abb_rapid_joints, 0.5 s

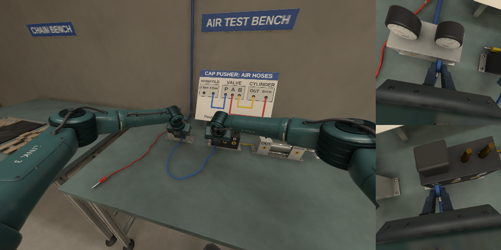R joints 94 11 -108 68 -109 63 -109, 643 -50 58, 50 -5 -87, -9 -100 0, 14. L joints 91 25 -103 71 72 -58 50, 661 132 58, 49 -4 -87, -9 -100 0, 14. Torso joints 371. Base. Camera 119 14 472, 84 14 -52, 16 -99 0
T_ROB_R: MoveAbsJ [93.8,10.9,-108.0,68.3,-109.3,63.2,-108.7], vmax, fine, tool0;
T_ROB_R: g_MoveTo 14.4;
T_ROB_L: MoveAbsJ [91.1,24.6,-102.9,71.5,72.2,-57.5,49.9], vmax, fine, tool0;
T_ROB_L: g_MoveTo 14.4;
Set_torso [371.3];
Set_base [0.0,0.0,0.0];

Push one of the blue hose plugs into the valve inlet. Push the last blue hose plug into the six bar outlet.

T_ROB_R: MoveAbsJ [93.8,11.0,-108.0,68.6,-109.4,63.2,-108.5], vmax, fine, tool0;
T_ROB_R: g_MoveTo 28.4;
T_ROB_L: MoveAbsJ [91.2,24.8,-102.9,72.0,72.1,-57.7,50.2], vmax, fine, tool0;
T_ROB_L: g_MoveTo 28.4;
Set_base [-0.4,0.0,0.0];
